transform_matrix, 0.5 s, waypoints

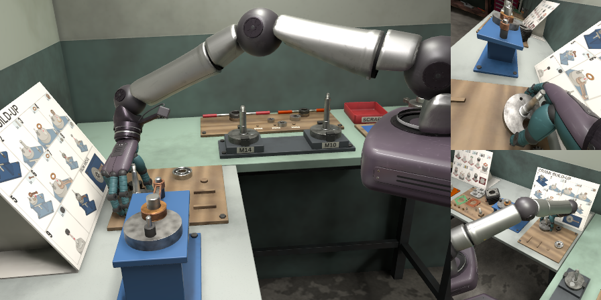R 613 250 19, -25 -4 -97, -18 98 0, 91, tips 16 -5 124, 24 99 125, 6 102 125, -10 41 65, -22 39 59. Base. Camera -17 837 491, 50 -77 -40, -84 -53 -4
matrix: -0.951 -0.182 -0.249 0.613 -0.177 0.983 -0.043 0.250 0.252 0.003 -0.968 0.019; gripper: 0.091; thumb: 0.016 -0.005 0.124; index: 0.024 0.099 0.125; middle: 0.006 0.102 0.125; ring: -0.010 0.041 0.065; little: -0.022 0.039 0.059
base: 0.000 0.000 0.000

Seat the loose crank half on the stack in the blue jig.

matrix: -0.951 -0.182 -0.248 0.613 -0.177 0.983 -0.043 0.251 0.252 0.003 -0.968 0.018; gripper: 0.071; thumb: 0.016 0.033 0.124; index: 0.023 0.080 0.127; middle: 0.006 0.082 0.125; ring: -0.010 0.041 0.062; little: -0.020 0.039 0.056
base: -0.001 0.000 0.000
